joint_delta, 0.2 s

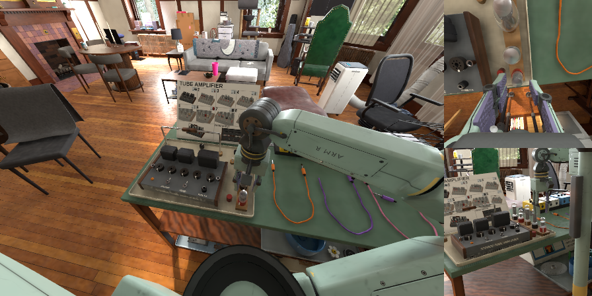R joints 68 109 -67 138 -60 90 -106, 507 37 123, 0 0 -100, 1 -100 0, 42. Torso joints 602. Base. Camera 234 26 536, 69 23 -69, 32 -95 0

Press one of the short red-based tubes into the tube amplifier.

R497487445536449462519500 B500500500
